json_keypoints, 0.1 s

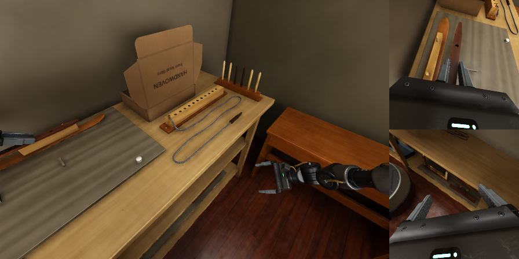R 517 -358 616, 32 75 -57, 93 -12 36, 110. L 587 512 909, 50 -61 -62, -77 -63 0, 21. Base. Camera 131 -8 1332, 72 -8 -69, -10 -99 0
{"right": {"points": [479.2, -448.6, 684.9, 457.3, -350.4, 592.7, 577.6, -365.6, 639.5]}, "left": {"points": [526.9, 584.4, 983.2, 570.9, 498.7, 908.8, 602.3, 524.5, 908.8]}, "base": [0.0, 0.0, 0.000]}

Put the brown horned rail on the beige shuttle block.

{"right": {"points": [479.8, -448.8, 684.2, 457.8, -350.6, 592.0, 578.1, -365.8, 638.8]}, "left": {"points": [560.8, 587.9, 980.2, 612.6, 508.8, 905.6, 628.1, 521.5, 905.6]}, "base": [0.3, 0.0, 0.000]}
